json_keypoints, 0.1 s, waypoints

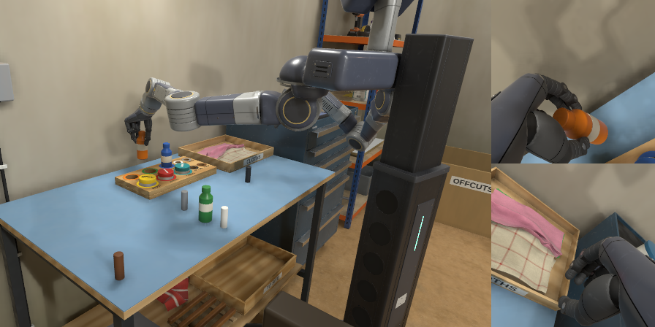R 594 -157 167, 14 -1 -99, 96 23 13, 24, tips 15 27 124, 21 66 125, 4 66 125, -12 67 122, -27 69 109. L 716 379 119, 0 0 -100, -95 -31 0, 32, tips 15 -22 124, 24 -69 125, 7 -69 125, -10 -43 56, -22 -42 50. Base. Camera -520 827 501, 75 -57 -33, -59 -81 7
{"right": {"points": [577.5, -156.8, 286.1, 573.0, -162.6, 164.4, 615.2, -152.3, 170.2], "thumb": [15.1, 27.4, 124.2], "index": [20.8, 66.0, 125.2], "middle": [3.8, 66.4, 125.2], "ring": [-12.5, 66.8, 121.7], "little": [-27.3, 68.8, 108.8]}, "left": {"points": [715.6, 378.8, 239.4, 691.0, 371.0, 119.3, 740.8, 387.0, 119.5], "thumb": [15.4, -21.9, 124.0], "index": [24.0, -69.4, 125.0], "middle": [6.5, -69.0, 124.8], "ring": [-9.7, -42.6, 55.8], "little": [-21.9, -41.7, 50.5]}, "base": [0.0, 0.0, 0.000]}

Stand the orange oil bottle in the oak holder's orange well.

{"right": {"points": [576.1, -156.5, 286.3, 573.1, -162.2, 164.5, 614.7, -152.0, 170.8], "thumb": [15.2, 27.2, 124.2], "index": [20.8, 66.1, 125.2], "middle": [3.8, 66.5, 125.1], "little": [-27.2, 69.1, 109.2]}, "left": {"points": [681.9, 412.4, 239.0, 664.7, 406.7, 118.9, 700.4, 418.2, 119.1], "thumb": [16.6, -38.4, 120.1], "index": [22.9, -62.0, 123.4], "middle": [6.3, -61.2, 122.1], "ring": [-9.8, -42.8, 55.6], "little": [-21.6, -41.7, 50.5]}, "base": [0.2, 0.1, 0.000]}
